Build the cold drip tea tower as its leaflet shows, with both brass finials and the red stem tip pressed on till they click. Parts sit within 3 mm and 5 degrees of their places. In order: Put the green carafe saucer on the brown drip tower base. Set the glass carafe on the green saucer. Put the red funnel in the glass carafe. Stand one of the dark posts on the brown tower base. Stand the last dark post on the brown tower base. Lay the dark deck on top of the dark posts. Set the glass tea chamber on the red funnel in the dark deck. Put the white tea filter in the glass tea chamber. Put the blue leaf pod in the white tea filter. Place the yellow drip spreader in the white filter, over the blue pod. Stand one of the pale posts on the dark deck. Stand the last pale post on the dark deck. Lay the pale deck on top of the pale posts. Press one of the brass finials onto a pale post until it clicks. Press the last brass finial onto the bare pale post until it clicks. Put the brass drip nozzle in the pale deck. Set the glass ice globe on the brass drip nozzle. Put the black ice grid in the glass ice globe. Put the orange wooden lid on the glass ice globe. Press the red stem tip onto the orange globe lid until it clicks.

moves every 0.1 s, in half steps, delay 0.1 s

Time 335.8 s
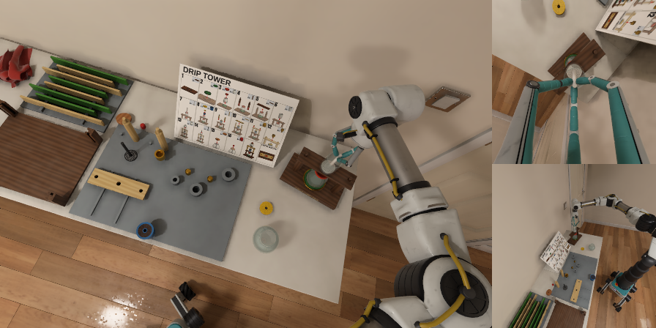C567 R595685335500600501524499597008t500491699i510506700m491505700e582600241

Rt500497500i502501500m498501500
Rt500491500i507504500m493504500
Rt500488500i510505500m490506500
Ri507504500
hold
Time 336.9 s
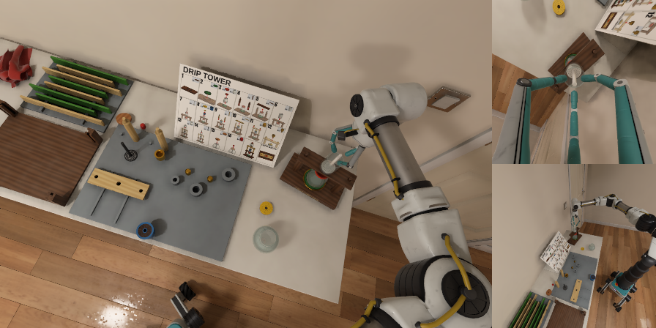C567 R595682335500600501524499597034t500477699i520512699m480512699e582600241

R448412479500488500500
R414448466500480500500
R387492458500474500500
R371526452498472499500
R365542450498470499500
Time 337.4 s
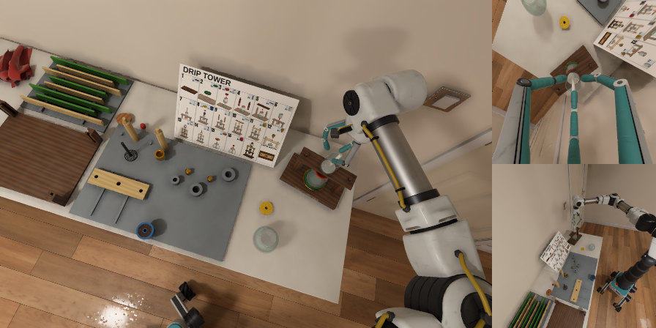C567 R582672331500600502514498599034t500477699i520512699m480512699e585599236

R363548449498468499500e503504491
R364550447499468502500e501506496
R364552447499468502500e498508506
R364552447499470502500e495508513
R363550449499470502500e492508521
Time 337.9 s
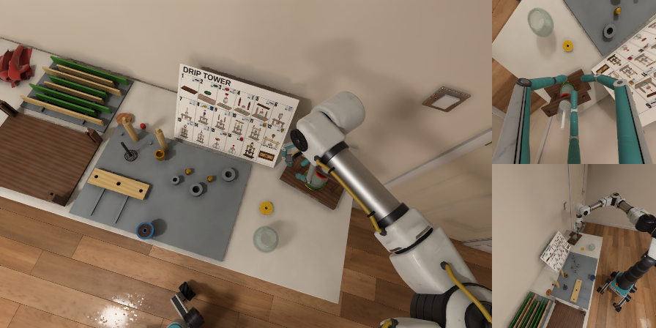C567 R556681321501600502493499600034t500477699i520512699m480512699e586599233

R363552449499470502500
R363552449499468502500
R363552449499468502500
R363550449499468502500
R365550450497470501500e467516560
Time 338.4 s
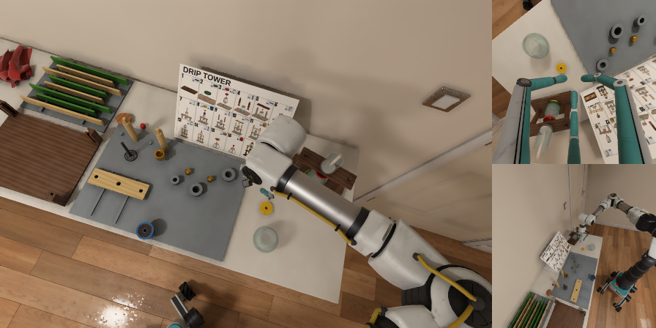C567 R530692312500600501472499596034t500477699i520512699m480512699e584599238

R363550449499470502500e461520565
R363552449500468500500
R363550449500468500500
R366552448500468500500
R365550450499470502500
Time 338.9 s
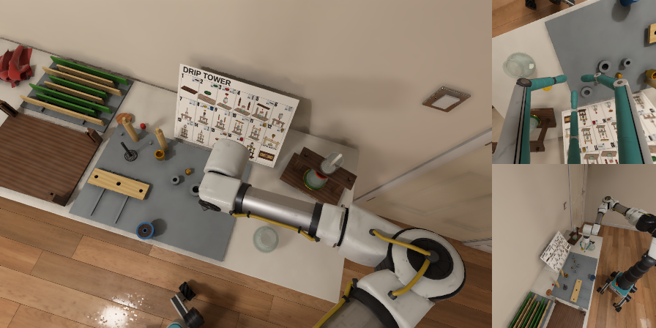C567 R503702303501600501453500588034t500477699i520512699m480512699e577603251

R366552448499470502500
R365550450499470502500
R366552448500468500500
R364550447500468500500
R364550447500468500500e396544574
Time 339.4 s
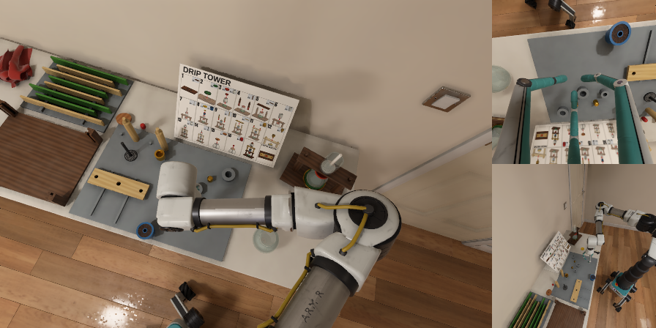C567 R477713294501600500436500577034t500477699i520512699m480512699e562609267

R366550448499470502500e390544568
R369550451499470502500e388542561
R374548453499472502500
R390540457499474502500
R413532465502480501500
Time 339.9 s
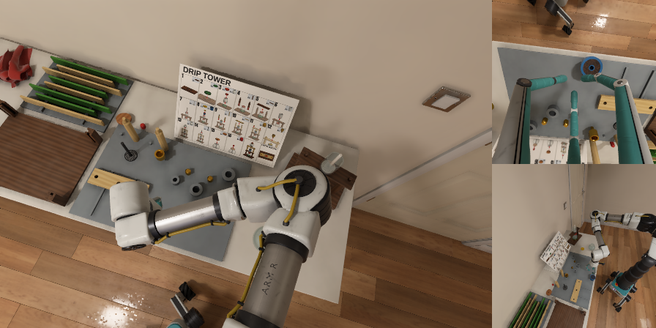C567 R452723285500600500422501562034t500477699i520512699m480512699e540618281

R441520474502486501500
R468510484
hold
hold
hold
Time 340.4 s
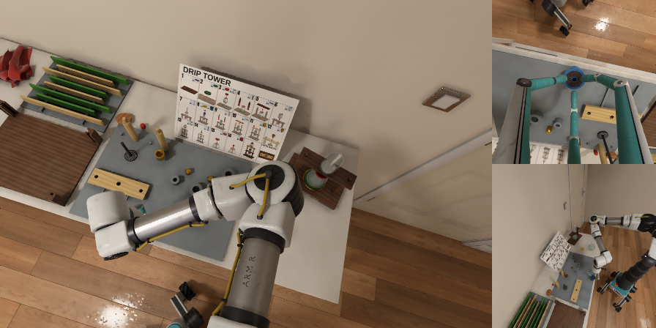C567 R442726281500600500417500556034t500477699i520512699m480512699e528623285

hold
hold
R501498498
R503498499
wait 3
R499500497t500497500i503501500m497501500
R499502497t500491500i508504500m492504500
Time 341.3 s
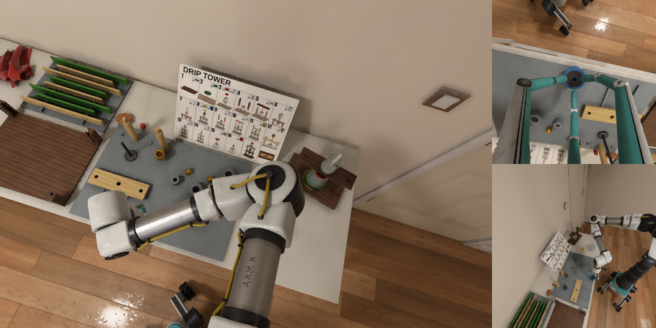C567 R442727282500600500417500556034t500477699i520512699m480512699e528623285

R499504497t500486500i512507500m488506500
R501508496t500484500i514508500m486508500
R501520496t500488500i511507500m489507500
R501534498t500493500i507504500m493504500
R501542498
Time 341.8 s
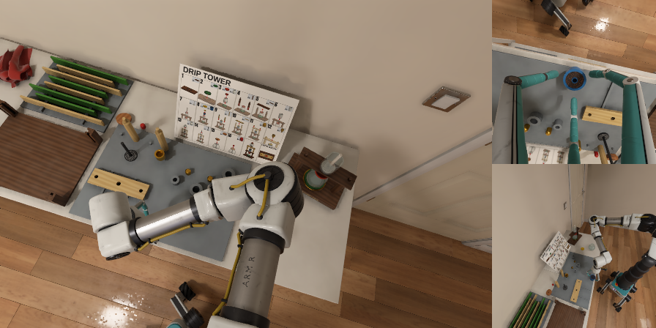C567 R443729281500600500417500556075t500456699i537522699m463522700e528624285

R499540497
R500528496
hold
R501504498
hold
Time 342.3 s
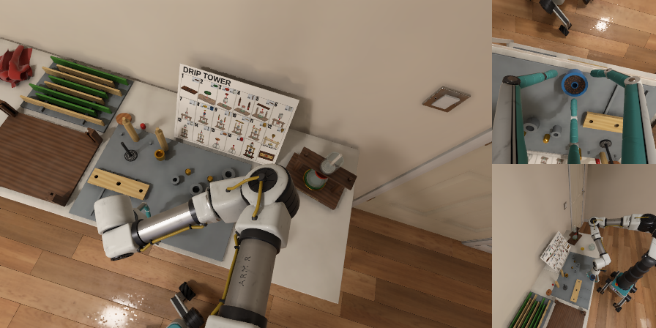C567 R442735281500600500417500556078t500455699i539523699m461522699e526627284

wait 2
Rt500503500i498499500m502499500
Rt500508500i493496500m507496500
Rt500512500i490494500m510494500
Rt500512500i490494500m510494500
Rt500511500i490494500m510494500
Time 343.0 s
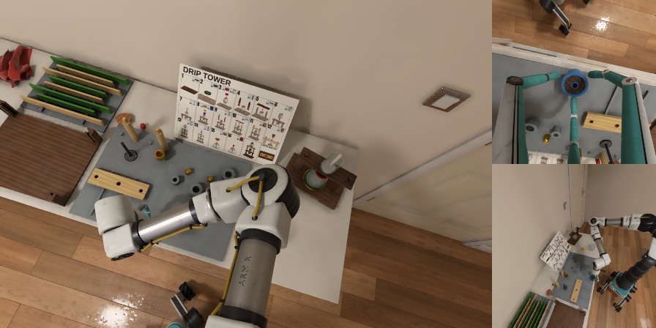C567 R443735282500600500417500556062t500463699i533519699m467519700e527627284

Rt500503499i496497499m505497499
Rt500506498i490494497m511494497
Rt500511497i483491495m517490495
Rt500512497
hold
